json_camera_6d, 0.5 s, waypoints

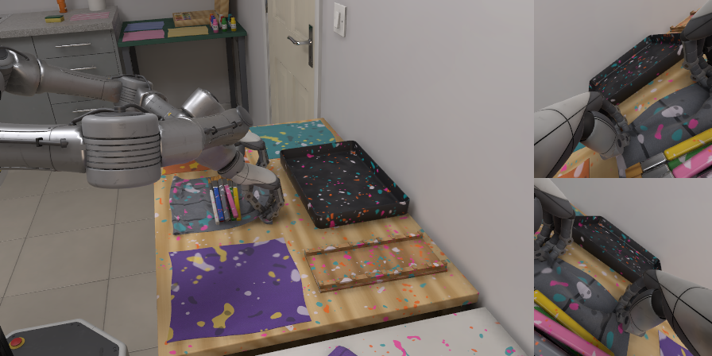R -12 78 1107, 5 86 51, 97 -16 17, 0, tips 19 52 129, 24 61 133, 6 60 132, -11 62 131. L -41 -9 1263, 6 88 48, -97 16 -16, 0, tips 19 -49 130, 25 -62 133, 6 -60 132, -11 -63 131. Base. Camera 1427, -4 -87 -49
{"right": {"position": [-0.012, 0.078, 1.107], "rotation": [-0.225, -0.491, 0.841, 0.973, -0.157, 0.168], "gripper": 0.000, "thumb": [0.019, 0.052, 0.129], "index": [0.024, 0.061, 0.133], "middle": [0.006, 0.060, 0.132], "ring": [-0.011, 0.062, 0.131]}, "left": {"position": [-0.041, -0.009, 1.263], "rotation": [0.216, 0.457, -0.863, -0.974, 0.156, -0.161], "gripper": 0.000, "thumb": [0.019, -0.049, 0.130], "index": [0.025, -0.062, 0.133], "middle": [0.006, -0.060, 0.132], "ring": [-0.011, -0.063, 0.131]}, "base": [0.000, 0.000, 0.000]}

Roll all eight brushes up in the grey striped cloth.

{"right": {"position": [-0.007, 0.080, 1.109], "rotation": [-0.224, -0.490, 0.843, 0.974, -0.154, 0.169], "gripper": 0.000, "thumb": [0.019, 0.065, 0.123], "index": [0.023, 0.049, 0.129], "middle": [0.006, 0.057, 0.131], "ring": [-0.011, 0.059, 0.131]}, "left": {"position": [-0.039, -0.006, 1.265], "rotation": [0.217, 0.459, -0.862, -0.975, 0.153, -0.164], "gripper": 0.000, "thumb": [0.020, -0.067, 0.123], "index": [0.022, -0.050, 0.129], "middle": [0.006, -0.056, 0.132], "ring": [-0.011, -0.060, 0.131]}, "base": [0.000, 0.000, 0.000]}
